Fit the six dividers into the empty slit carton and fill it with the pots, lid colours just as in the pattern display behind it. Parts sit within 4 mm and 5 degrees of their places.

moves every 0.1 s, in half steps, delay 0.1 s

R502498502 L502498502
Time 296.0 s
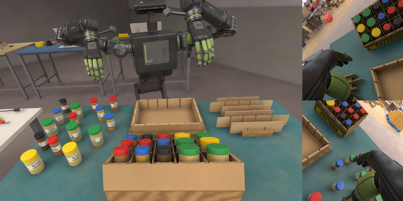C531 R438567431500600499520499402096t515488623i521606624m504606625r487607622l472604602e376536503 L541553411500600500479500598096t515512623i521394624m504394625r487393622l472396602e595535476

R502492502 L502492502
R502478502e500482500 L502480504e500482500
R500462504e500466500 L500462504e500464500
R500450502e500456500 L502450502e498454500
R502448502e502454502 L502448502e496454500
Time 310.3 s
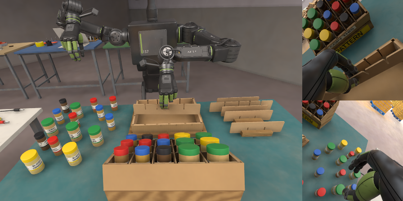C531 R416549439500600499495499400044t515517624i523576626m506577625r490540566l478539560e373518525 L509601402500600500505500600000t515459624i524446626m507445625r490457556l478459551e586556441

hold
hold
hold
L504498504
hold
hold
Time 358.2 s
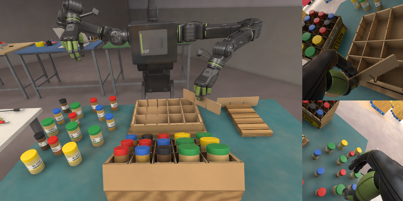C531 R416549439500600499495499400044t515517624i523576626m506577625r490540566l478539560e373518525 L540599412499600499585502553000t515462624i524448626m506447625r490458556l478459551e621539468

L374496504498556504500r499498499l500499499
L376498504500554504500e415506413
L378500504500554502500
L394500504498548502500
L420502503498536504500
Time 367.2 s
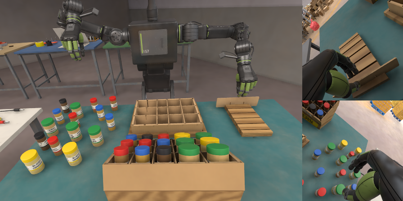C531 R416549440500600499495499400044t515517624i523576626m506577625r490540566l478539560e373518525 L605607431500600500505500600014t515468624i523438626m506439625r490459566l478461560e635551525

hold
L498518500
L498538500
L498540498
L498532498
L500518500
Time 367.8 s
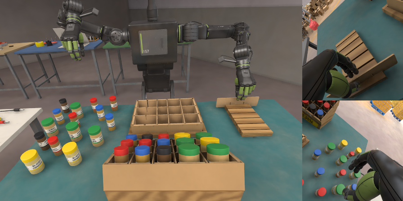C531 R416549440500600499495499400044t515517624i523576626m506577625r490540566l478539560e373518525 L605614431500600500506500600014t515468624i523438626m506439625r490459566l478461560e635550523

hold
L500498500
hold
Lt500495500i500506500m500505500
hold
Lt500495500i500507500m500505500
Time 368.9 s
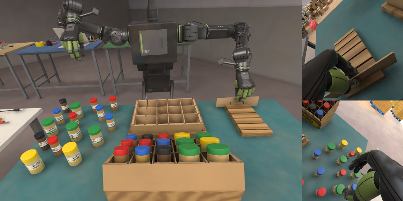C531 R416549440500600499495499400044t515517624i523576626m506577625r490540566l478539560e373518525 L605616431500600500505500600000t515463625i524448626m506447626r490459566l478461560e635550523

L500496500t501487495i499504498m500503497
L500468500i499503498m500502498r500500497l501499497
L498438500t501489496r500500497l501499497
L490430498500504500500
L474440496500510500500i500502499m499503499r500500497l500500498e500506492
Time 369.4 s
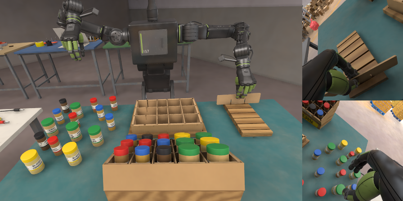C531 R416549440500600499495499400044t515517624i523576626m506577625r490540566l478539560e373518525 L605607431500600500505500600000t514462624i523450625m507446624r490460562l479460555e635550525

L440458491500522500500
L406474486500536500500t503489497i500501499r500499497l500500498
L384486482500544502500
L374492480498548502500
L372498480498548502500m500504498r500499498l500499499
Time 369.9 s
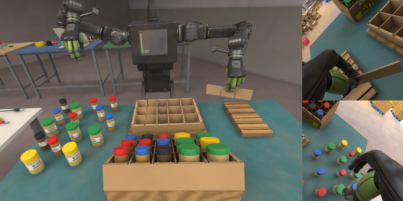C531 R416549440500600499495499400044t515517624i523576626m506577625r490540566l478539560e373518525 L583599427500600499534501594000t514462624i524450625m506446625r490459558l479460553e636547509

L372500480498550502500
L372498480498550502500e474474386
L372498482498548502500r499499499l500499499e460468381
L374498480498548502500e448470381
L374498480500548502500e438482383
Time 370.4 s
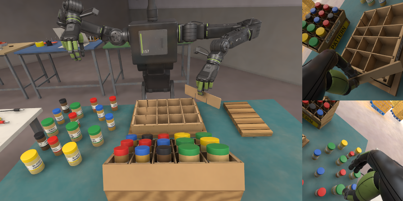C531 R416549439500600499495499400044t515517624i523576626m506577625r490540566l478539560e373518525 L545599421499600499575502566000t514462624i524450625m506446625r490457556l478459551e627540478

L372498482500548502500e424490385
L372498482498550504500e416492395
L374498480498550504500
L374496480498548504500
L376496482498546504500
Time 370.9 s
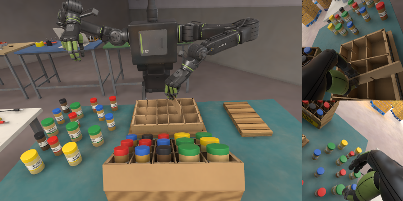C531 R416549439500600499495499400044t515517624i523576626m506577625r490540566l478539560e373518525 L509599416497600500597503525000t514462624i524450625m506446625r490457556l478458551e603539450

L384498484498544502500
L408500488498536502500e409520454
L436502491500526502500t504489496m500505498e434518471
L468500497500514502500e464510487
hold
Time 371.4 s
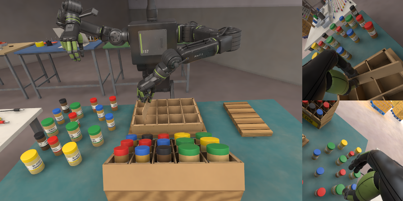C531 R415549439500600499495499400044t515517624i523576626m506577625r490540566l478539560e373518525 L487600413496600501600504496000t515462624i524450625m507447625r490457556l478458551e582544438

L504498502498500502500
hold
hold
L500498500498490500500
L500498498496480500500
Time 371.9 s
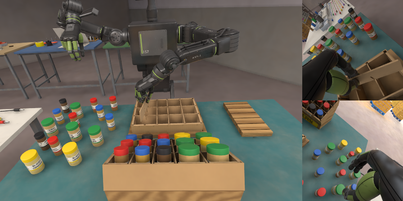C531 R415549439500600499495499400044t515517624i523576626m506577625r490540566l478539560e373518525 L487600413496600500600504499000t515462624i524450625m507447625r490457556l478458551e582544439

L500496498494476500500
L500496500494478500500
L502498500498486500500
L502498500
hold
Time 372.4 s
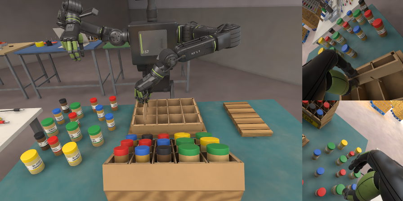C531 R416549439500600499495499400044t515517624i523576626m506577625r490540566l478539560e373518525 L487599412496600496599505514000t515462624i524450625m507447625r490457556l478458551e583540439

hold
hold
hold
L504498504
L506498506
hold
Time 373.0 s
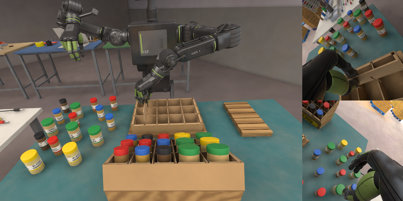C531 R416549439500600499495499400044t515517624i523576626m506577625r490540566l478539560e373518525 L487599412496600496599505513000t515462624i524450625m507447625r490457556l478458551e584540439

hold
hold
L500500500
L498502500498500500500
L498504502
L500508504498502500500
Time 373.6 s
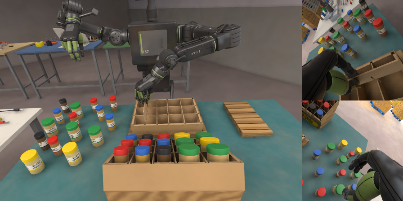C531 R415549439500600499495499400044t515517624i523576626m506577625r490540566l478539560e373518525 L487600412496600495599505513000t515462624i524450625m507447625r490457556l478458551e583540439

L502510504
L502510504498500500500
L502508504
L502506506
L502504504504500500500t504488496i500500499
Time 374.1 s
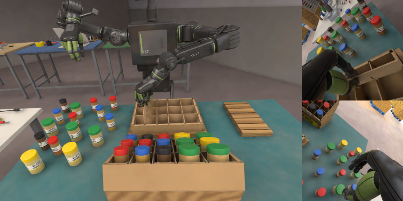C531 R416549439500600499495499400044t515517624i523576626m506577625r490540566l478539560e373518525 L487603413496600494599505513000t515462624i524450625m507447625r490457556l478458551e583541439

L502506500506500500500
L502508496506500500500
L502508496506500500500
L502504498
hold
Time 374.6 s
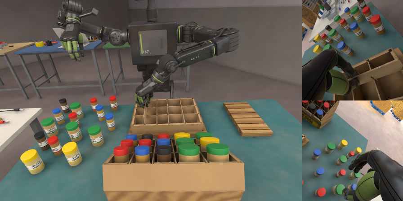C531 R416549439500600499495499400044t515517624i523576626m506577625r490540566l478539560e373518525 L487605412496600499599504513000t515462624i524450626m507447625r490457556l478458551e582544439

hold
L502502504t505485495i499501499m499506497
L502508504t505478491i498505497m499509495e500498500
L504520502t506475490i498506497m499511494e496508498
L502530500i498508497m499512494e496516498
L502536502e494520498
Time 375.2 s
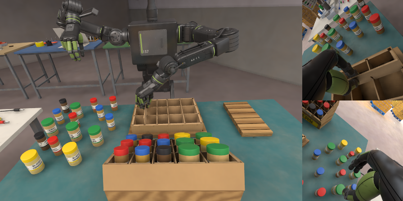C531 R416549439500600499495499400044t515517624i523576626m506577625r490540566l478539560e373518525 L487610412496600500599504513000t515461624i523450626m508447624r490457556l478458551e582546438

L502532502e494516498
L502526502e494514498
L502520502
hold
L502500502
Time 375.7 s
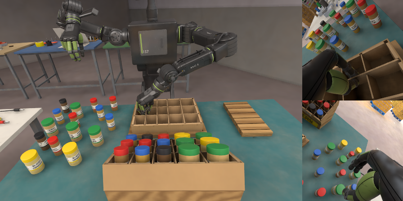C531 R416549439500600499495499400044t515517624i523576626m506577625r490540566l478539560e373518525 L487616412496600499599504513000t515461624i523450625m508447625r490457556l478458551e581549438

hold
hold
R508506496 Lt503487496i499503499m498506497
R512512490 L502494502t501500500i500499500m500501500
R510510494 L502466502t500502500i500498501m500498500
L502430500t500504500i500495501m501496500
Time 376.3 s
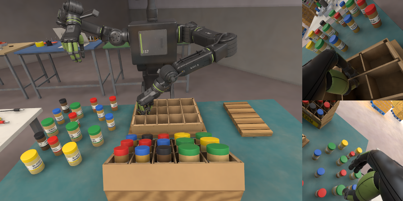C531 R417551438500600499495499400044t515517624i523576626m506577625r490540566l478539560e374516524 L487614412496600499599504513001t515464625i523450626m508447625r490457556l478458551e582548438

L506398500t500507499i500487501m500491499r500501502l500501501e508448504
L512380502500498500500t500507499i501485500m499493500r500501504l501503503e516436510
L532378501500490500500t500502500i501491499l501502505e532436519
L558390497502482500500t500499500i501498499m499499501r500501506e551440531
L588416493502474500500l500500502
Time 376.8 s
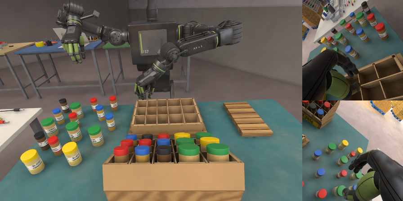C531 R417551438500600499495499400044t515517624i523576626m506577625r490540566l478539560e373517524 L491587412496600499598504518017t515470624i524437626m507439625r490458560l479461555e590532443

L612444492502466498500r500501504l500500502
L626472490500460498500r500500502
L628490490500458498500r500500502l501500502e587494571
L628498490502460498500e579502573
L628498490502460498500l501500502e571508575
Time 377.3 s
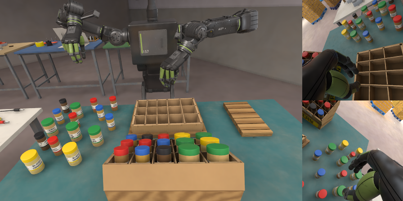C531 R417551438500600499495499400044t515517624i523576626m506577625r490540566l478539560e373517524 L526577408497600498585503553015t515468624i524438626m507438625r490459566l479461558e613528460

L630500490502458498500e565514577
L630498490500458498500l500500501e555516575
L630498488500458498500
L628498488502460498500
L628498488502460498500
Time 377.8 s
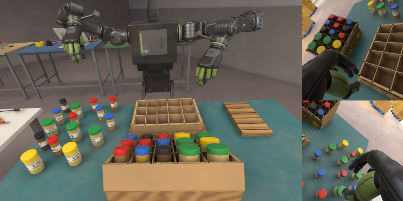C531 R417551438500600499495499400044t515517624i523576626m506577625r490540566l478539560e373517524 L561577405498600499558502582015t515468624i524438626m507438625r490459566l479461559e628534481

R500498500 L628498488502458498500
L628498488502458498500
L628498488500460498500
L626500488500460498500
L618500490502462498500
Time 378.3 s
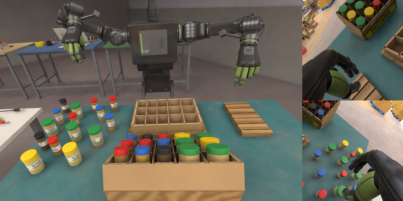C531 R417551438500600499495499400044t515517624i523576626m506577625r490540566l478539560e373516524 L596577402499600499523501597015t515468624i524438626m507438625r490459566l479461559e633540494

L594502492502468498500
L566502493500478498500
L534502495500488498500
hold
hold
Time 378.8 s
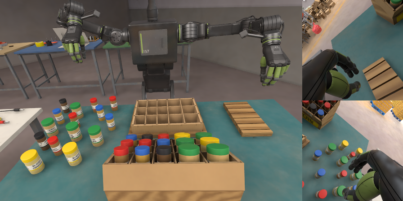C531 R417551438500600499495499400044t515517624i523576626m506577625r490540566l478539560e373516524 L612578401500600500505500600015t515468624i524438626m507438625r490459566l479461559e634542497

hold
hold
hold
L496498500
hold
hold
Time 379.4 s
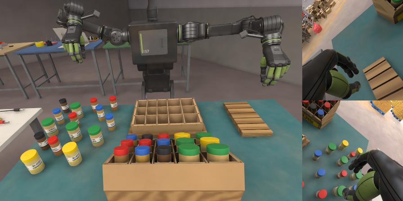C531 R417551438500600499495499400044t515517624i523576626m506577625r490540566l478539560e373516524 L611578400500600500505500600015t515468624i524438626m507438625r490459566l479461559e634542497

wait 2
R498500500
R494502500500500498500
R490506498500500494500e494516504
R486508496498502492500e494518506
R484510494498502492500e494520506
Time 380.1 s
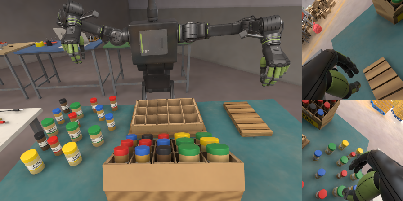C531 R416552437503600499495499400044t515517624i523576626m506577625r490540566l478539560e372519524 L611578400500600500505500600015t515468624i524438626m507438625r490459566l479461559e634542497

R482514494498502490500e492526508
R482518492498500490500e490534504 L500498500
R482520488498500488500e490536502
R484526486500500486500e490538500
R488530484498498486500e490542498
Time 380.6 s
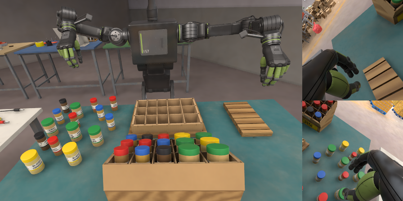C531 R412557435513599497494498400044t515517624i523576626m506577625r490540566l478539560e370528525 L611578400500600500505500600015t515468624i524438626m507438625r490459566l479461559e634542496

R492532482498496486500e490546494
R498536478498494484500e492546488
R504540474498492484500e494546480
R512542472498490486500e492548476
R519544470498488488500e497548468
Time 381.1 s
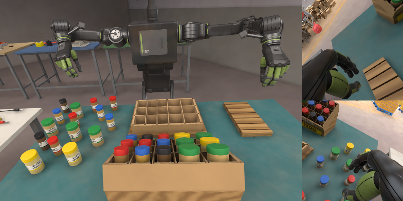C531 R412568428529596497500497400044t515517624i523576626m506577625r490540566l478539560e368541521 L611578400500600500505500600015t515468624i524438626m507438625r490459566l479461559e634542496

R529544466498486490500e497546462
R537546465498486490500
R543544463498484492500e503544452
R549544465498480496500e505522448 L500500502
R553536465496478500500e507506446
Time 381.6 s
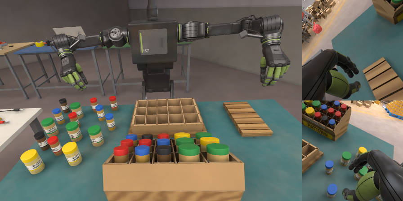C531 R423580418536593501516495401044t515517624i523576626m506577625r490540566l478539560e369552508 L611578400500600500505500600015t515468624i524438626m507438625r490459566l479461559e634542496

R555536467496480502500e511506444
R558536471496480504500e513504444
R556534473496478508500e513496446
R550530475494478510500e517490446 Le498496502
R546526477494480512500e517482448
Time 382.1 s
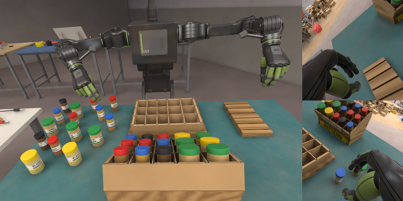C531 R438590409530595504536493407044t515517624i523576626m506577625r490540566l478539560e372552493 L611578400500600500505500600015t515468624i524438626m507438625r490459566l479461559e634541496

R540524481494480514500e519480450
R532524483494482516500e519478454
R526520484494484516500e517476460
R518518486494484516500e517472464 Le500502500
R512514488494486516500e517472470
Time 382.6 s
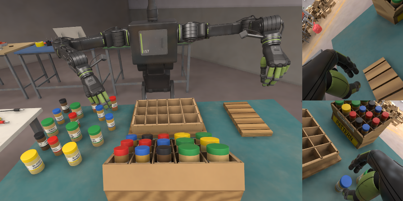C531 R446596404515599504552495414044t515517624i523576626m506577625r490540566l478539560e377545481 L611578400500600500505500600015t515468624i524438626m507438625r490459566l479461559e634541497

R508510488496488514500e518474472
R504508490496490514500e516478476
R500506492496492512500e512478484
R498504494496494510500e510480488
R498504496496496508500
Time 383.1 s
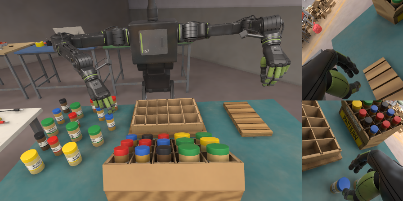C531 R446599401503600501559500419044t515517624i523576626m506577625r490540566l478539560e381539476 L611578400500600500505500600015t515468624i524438626m507438625r490459566l479461559e634542497

R498500496
R496500500498498502500e504492496
hold
R500498502
hold
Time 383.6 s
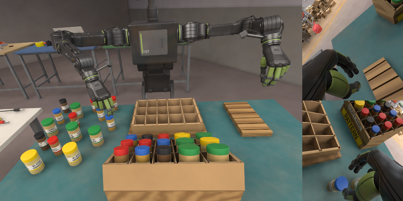C531 R446599400500600500561500420044t515517624i523576626m506577625r490540566l478539560e381538475 L611578400500600500505500600015t515468624i524438626m507438625r490459566l479461559e634542497

hold
R496512508
R496528512
R496534510
R498532506
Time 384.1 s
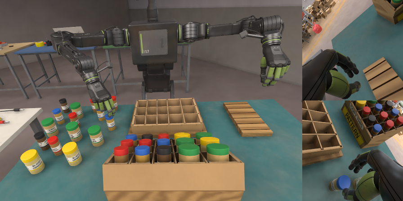C531 R446604401500600500561500420044t515517624i523576626m506577625r490540566l478539560e381540475 L611578400500600500505500600015t515468624i524438626m507438625r490459566l479461559e634542497

R498528502
R500524502
R500514502
hold
R498498502
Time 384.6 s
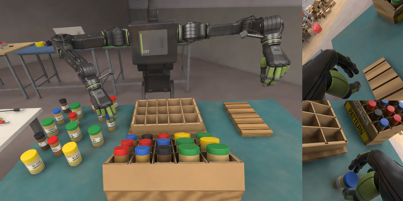C531 R446610401500600500561500420044t515517624i523576626m506577625r490540566l478539560e381542475 L611578400500600500505500600015t515468624i524438626m507438625r490459566l479461559e634542497

hold
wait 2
Rt500505500i500495500m500496500
hold
Rt500505500i500495500m500496500
Rt500504500i500495500m500496500
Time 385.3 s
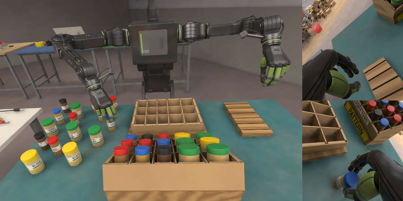C531 R446610401500600500561500420036t515521624i523572626m506573625r490540566l478539560e381542475 L611578400500600500505500600015t515468624i524438626m507438625r490459566l479461559e634542497

Rt500504500i500495500m500496500
Rt500501500i500494500m500496500
Rt500499500i500500499m500496500
Rm500495500
Rt500502500i500498500m501500500
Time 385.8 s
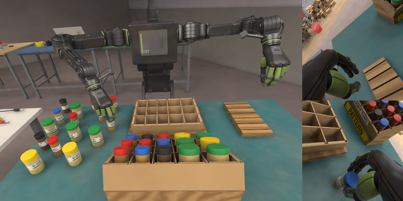C531 R446610401500600500561500420032t515520625i524569625m506567625r490540566l478539560e381542475 L611578400500600500505500600015t515468624i524438626m507438625r490459566l479461559e634542497

Rt501507499i500495500m500500499r500500499l501500499
Rt501511498i500494499m500498499r500500497l501500497
Rt501509498
R500482502t501509498r500500497l501500497
R500456502i499495499m500497499r500500497l501500497
